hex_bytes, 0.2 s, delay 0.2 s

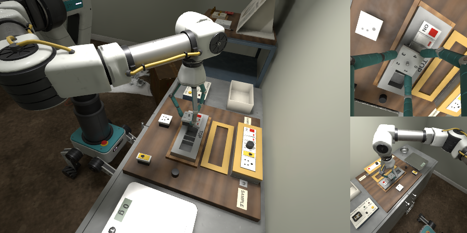R 81 446 477, 8 100 -3, 94 -8 -34, 48, tips 0 -29 199, 27 15 199, -28 15 199. Camera 560, 4 69 73, 100 -6 0

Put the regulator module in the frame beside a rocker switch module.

8057F8870800800800CF1800800800800800800800800800
